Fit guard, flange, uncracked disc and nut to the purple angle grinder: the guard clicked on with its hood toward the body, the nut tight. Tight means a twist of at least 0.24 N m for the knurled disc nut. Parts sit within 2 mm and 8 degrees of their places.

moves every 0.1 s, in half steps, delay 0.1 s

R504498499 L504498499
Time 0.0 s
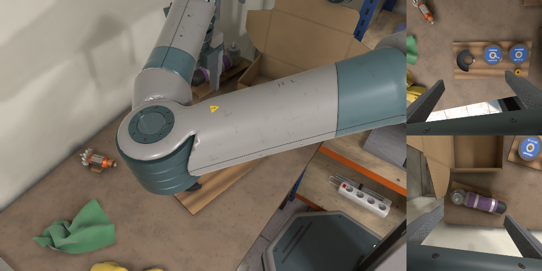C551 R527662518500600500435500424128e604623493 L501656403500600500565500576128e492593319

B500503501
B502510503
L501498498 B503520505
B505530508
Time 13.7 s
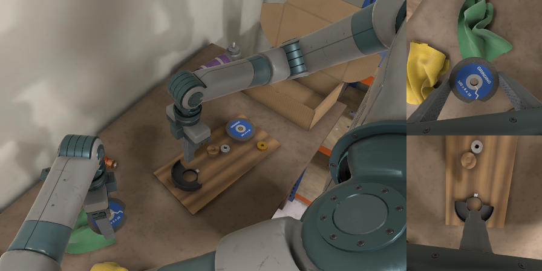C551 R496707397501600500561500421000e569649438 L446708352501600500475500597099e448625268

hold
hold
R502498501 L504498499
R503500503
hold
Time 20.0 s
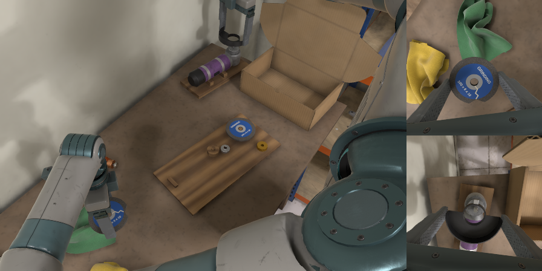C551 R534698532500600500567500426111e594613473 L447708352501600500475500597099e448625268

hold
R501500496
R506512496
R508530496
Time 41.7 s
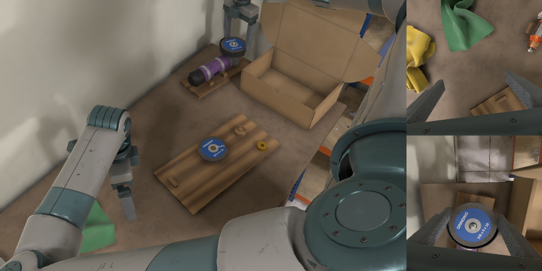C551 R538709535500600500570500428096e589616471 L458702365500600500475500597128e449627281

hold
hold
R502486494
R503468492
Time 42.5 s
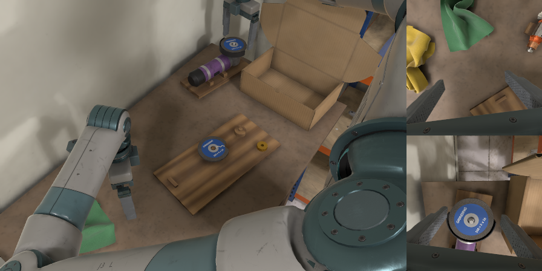C551 R539703533500600501570500428112e596615472 L458702365500600500475500597128e449627281

R525482354
R527492337
R526496329
R526498329
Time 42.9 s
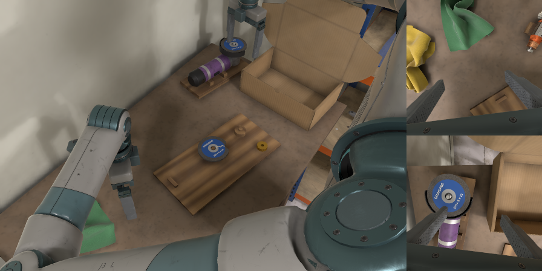C551 R542699513500600502570501428112e616613472 L458702365500600500475500597128e449627281

R526498327
R526500327
R528498327
R526500327
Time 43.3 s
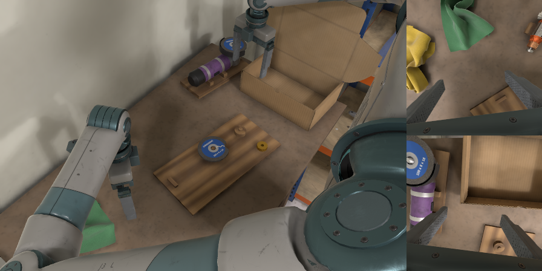C551 R546699485500600501570501428112e628611471 L458702365500600500475500597128e449627281

R528498329
R526502329
R526508329
R526524333
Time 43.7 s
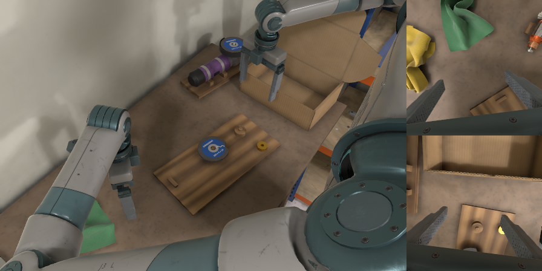C551 R550699458500600501570501428112e632613468 L458702365500600500475500597128e449627281

R523544349
R519570377
R514584414
R509580450
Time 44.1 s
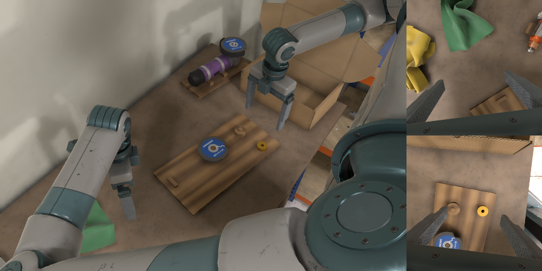C551 R553705433500600500570500428112e631623463 L458702365500600500475500597128e449627281

R504560476
R502534490
R501514496
hold
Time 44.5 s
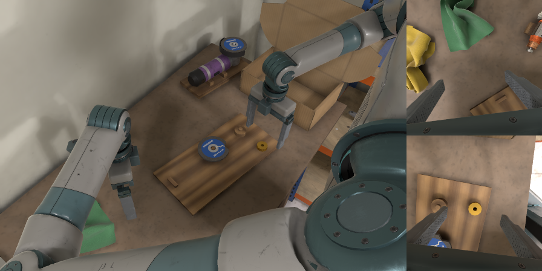C551 R554717427500600500570500428112e631630459 L458702365500600500475500597128e449627281

hold
R501498498
R501498498500500500460
R501506498500500500460
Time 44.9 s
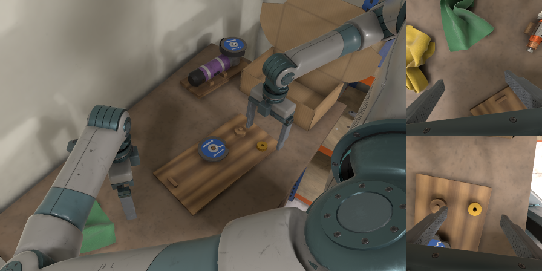C551 R554717427500600500570500428112e631630459 L458702365500600500475500597128e449627281

R501514498500500500460
R501520496502500501474
R503524497
R503524497
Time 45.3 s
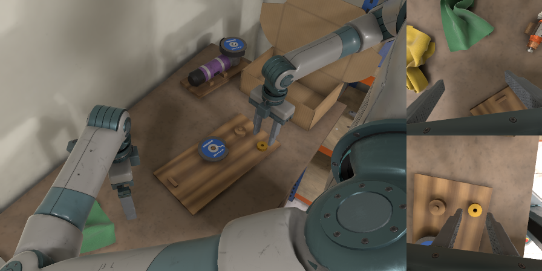C551 R554720427500600500570500428050e631631458 L458702365500600500475500597128e449627281

R503526497
R501530496
R501534496
R501536498
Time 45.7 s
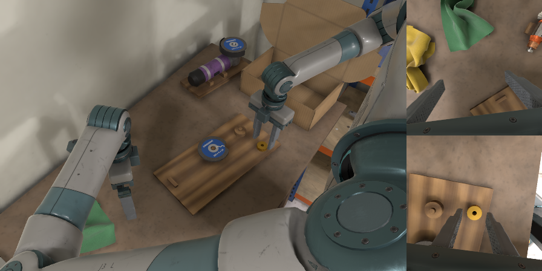C551 R555725427500600500570500428050e631633457 L458702365500600500475500597128e449627281

R500534500
R501524498
hold
hold
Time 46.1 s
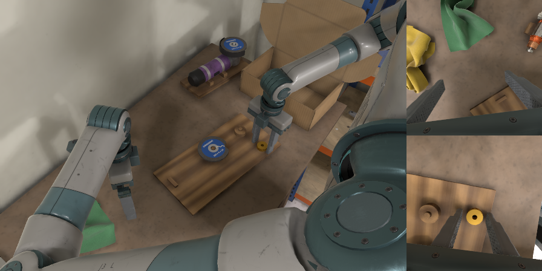C551 R555730427500600500570500428050e630635455 L458702365500600500475500597128e449627281

hold
hold
R501498498500500500460
R501498498500500500460
R501498498500500500460
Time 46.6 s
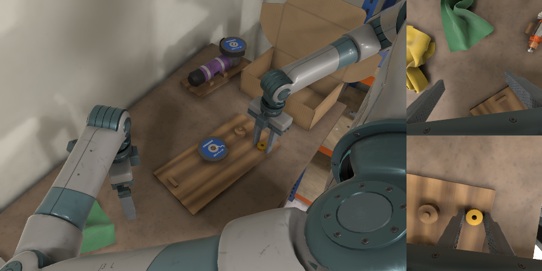C551 R555730427500600500570500428033e630636455 L458702365500600500475500597128e449627281

hold
R501490498
R501472498
R500444500
R499408502500496500500
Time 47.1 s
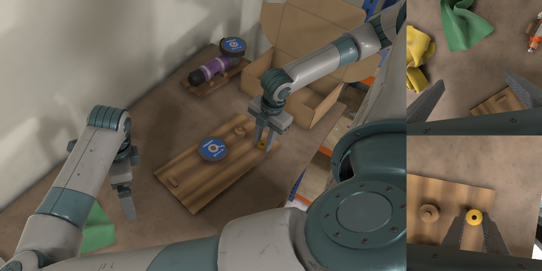C551 R555728427500600500570500428033e631635455 L458702365500600500475500597128e449627281

R498380512500490500500
R493364536500480500500
R488374568500470500500
R480402608499462497500
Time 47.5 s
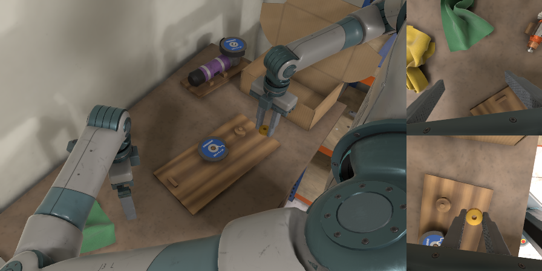C551 R554710430499600501574501433033e631627461 L458702365500600500475500597128e449627281

R474438637499460497500
R469466657500458500500
R468484665500458500500
R470492666501456503500
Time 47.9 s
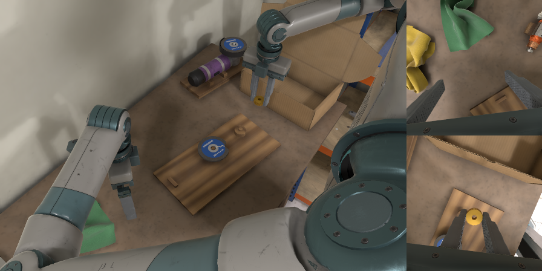C551 R550700452500600499588499452033e631614468 L458702365500600500475500597128e449627281

R469494668501456503500
R470496666502456501500
R468496665502456501500
R468496665502456501500
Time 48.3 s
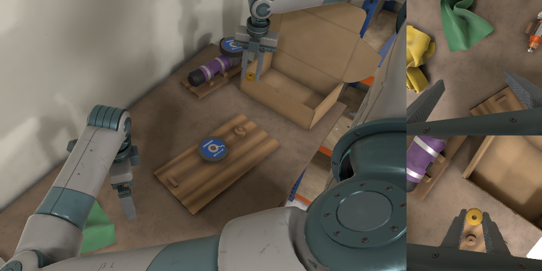C551 R545700480500600499597499475033e627609471 L458702365500600500475500597128e449627281

R469496668502456501500
R468496667504456501500
R469496663504458501500
R470498653504466501500
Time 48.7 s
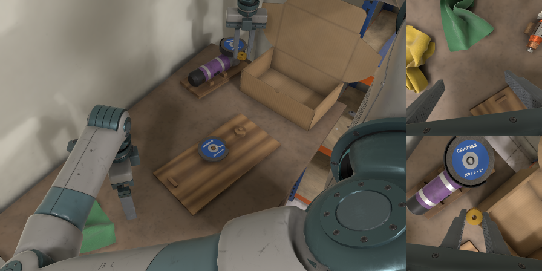C551 R539700508500600498600500500033e616611473 L458702365500600500475500597128e449627281

R476502632504476501500
R484508598504486499500
R490510562
R495508530
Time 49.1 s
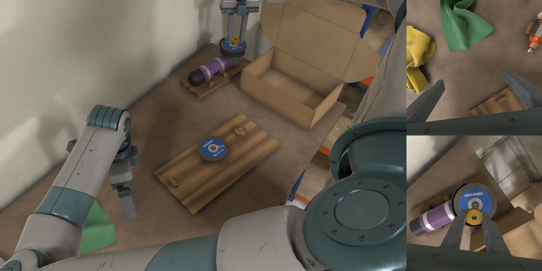C551 R535701529499600498599501513033e599612474 L458702365500600500475500597128e449627281

hold
hold
hold
hold
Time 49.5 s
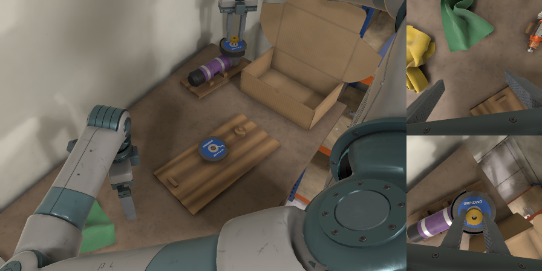C551 R535702532500600500599500514033e593612473 L458702365500600500475500597128e449627280

R501504496
R501510496
R502516494
R502514494
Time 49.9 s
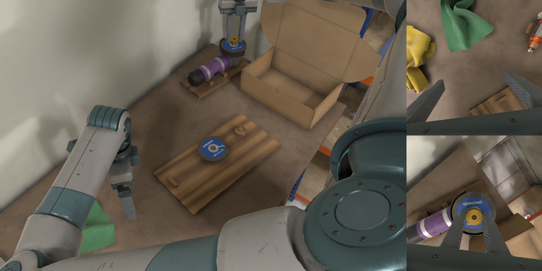C551 R535703532500600500599500513033e593612473 L458702365500600500475500597128e449627281

hold
R501502496
hold
hold
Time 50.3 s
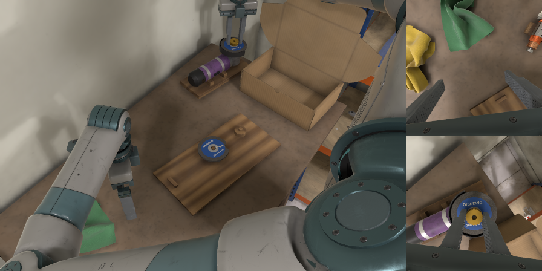C551 R535705532500600500599500514033e592613472 L458702365500600500475500597128e449627281

R501500496500526500500
R501500496500554500500
R499500496500590500500
R499500496500616500500
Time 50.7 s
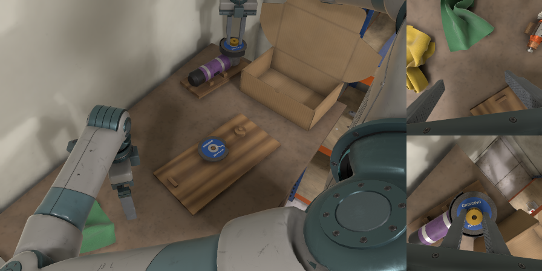C551 R535705532500600500600500497033e592614472 L458702365500600500475500597128e449627281

R499500496500632500500
R499500496500638500500
R499500496500640500500e484504496
R499498497500640500500
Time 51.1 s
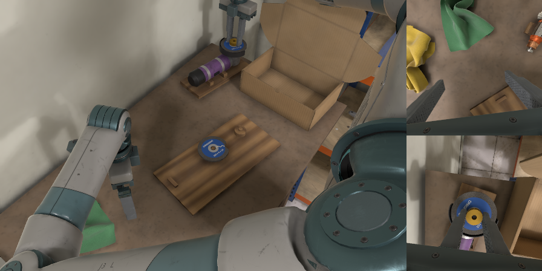C551 R535705532500600500573500432033e592615472 L458702365500600500475500597128e449627281

R499498497500642500500
R499498497500642500500
R499498497500642500500
R499496497500642500500
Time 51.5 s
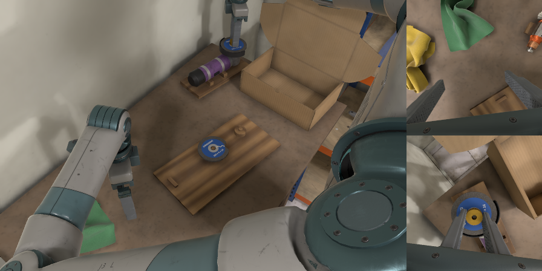C551 R535705532500600500502500400033e592616471 L458702365500600500475500597128e450627281

R499496497500642500500
R499496497500640500500
R499496497502640501500
R498496499502640501500e487506495
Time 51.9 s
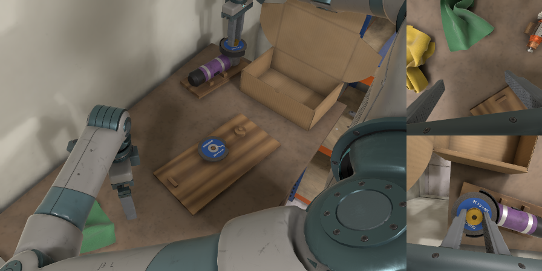C551 R535705532500600500431500428033e591618470 L458702365500600500475500597128e450627281

R498496499502642501500
R498496499502642501500
R500496500502642501500
R500496500502642501500
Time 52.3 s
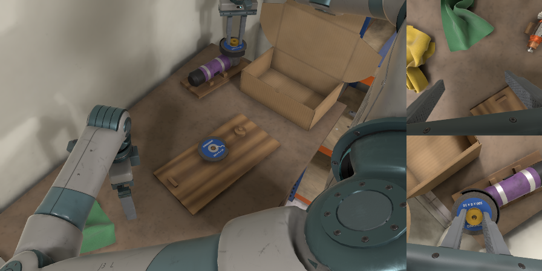C551 R535705532500600500400500499033e591619469 L458702365500600500475500597128e450627281

R500496500501642498500
R500496500501642498500
R501496498500642500500e484506496
R501498498502640501500
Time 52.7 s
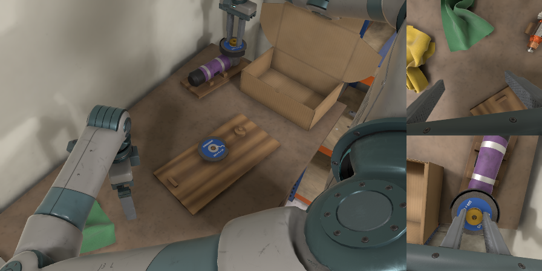C551 R535705532500600500429500571033e589621468 L458702365500600500475500597128e450627281

R501498498502640501500
R501498498502634501500
R501498498500598500500
hold
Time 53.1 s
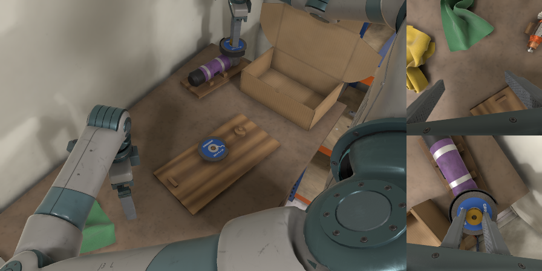C551 R535705532500600500498500600033e589623467 L458702365500600500475500597128e450627281

hold
hold
hold
R501496498502502501500
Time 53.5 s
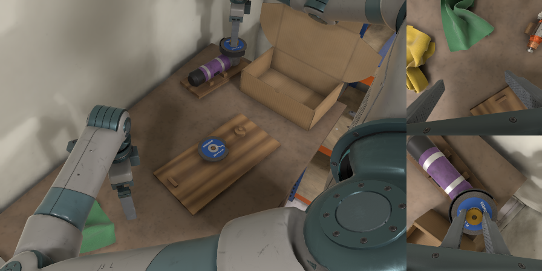C551 R535705532500600500513500599033e588624466 L458702365500600500475500597128e449627281

hold
hold
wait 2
R501498498500500500512
hold
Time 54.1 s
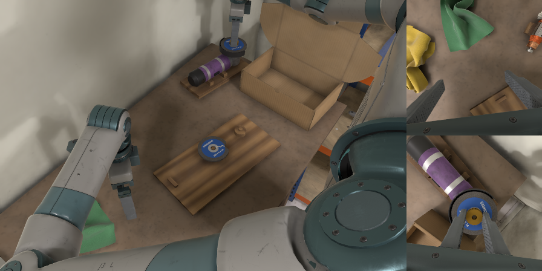C551 R535705532500600500514500599033e589624466 L458702365500600500475500597128e450627281

hold
hold
R501496496502486501500
R501496496502460501500
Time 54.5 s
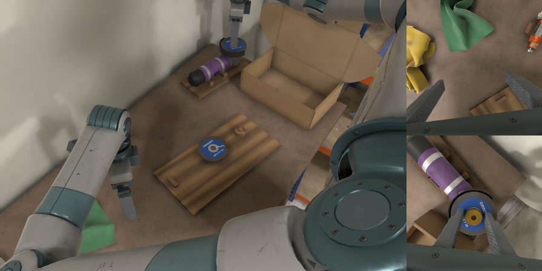C551 R535705532500600499514501599045e588624466 L458702365500600500475500597128e449627281

R501496496500426500500
R501496496500392500500
R501496496500370500500
R501496496500358500500
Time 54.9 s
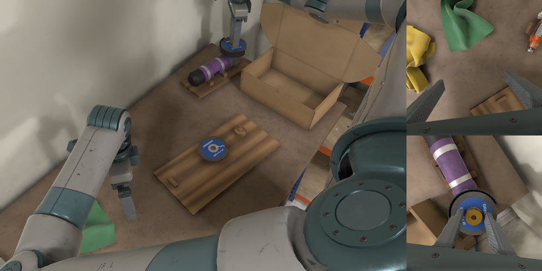C551 R535705532500600500480500598045e589623467 L458702365500600500475500597128e449627281

R501496496500354500500e498482510
R501496496500354500500
R501496496500354500500
R501496496499354502500
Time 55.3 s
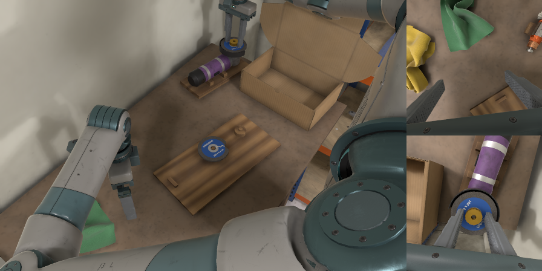C551 R535705532500600500415500553045e590621468 L458702365500600500475500597128e449627281

R503494497499354502500
R501496496499354502500
R501496496500352500500
R501496496500352500500
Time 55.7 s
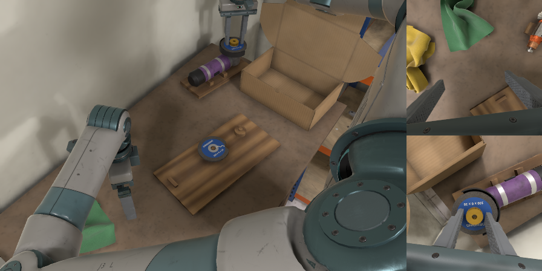C551 R535705532499600500404500473045e591619469 L458702365500600500475500597128e449627281

R501496496500352500500
R501496496500354500500e489484507
R501496496500354500500
R501496498500354500500
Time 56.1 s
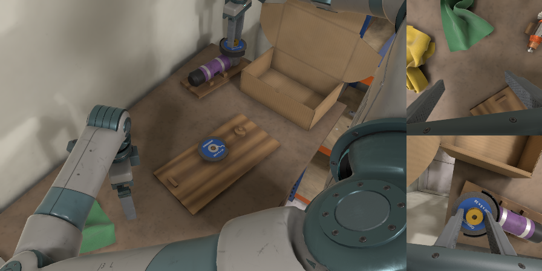C551 R535705532500600500455499411045e591617470 L458702365500600500475500597128e449627281

R501496496500352500500
R501496496500352500500
R501496496499352502500
R499496496499354502500
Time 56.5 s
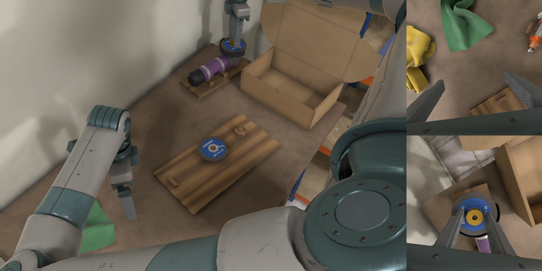C551 R535705532500600499536499407045e591615471 L458702365500600500475500597128e449627281

R501498496499354502500
R501496496502354501500
R501496496502378501500
R501496496500422500500
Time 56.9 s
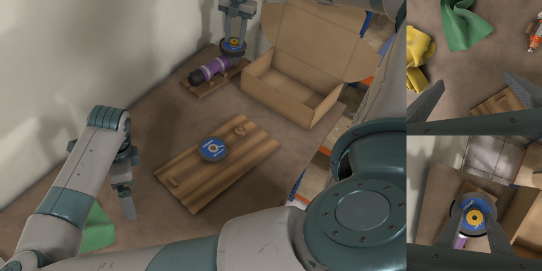C551 R535705532500600499593500464045e591615472 L458702365500600500475500597128e449627281

hold
R501496496500488500500
hold
hold
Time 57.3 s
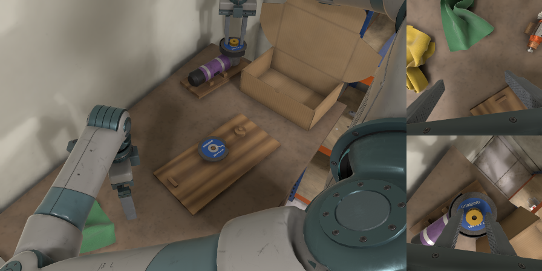C551 R535705532500600499600499497045e591614472 L458702365500600500475500597128e449627281

hold
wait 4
R504496495
hold
hold
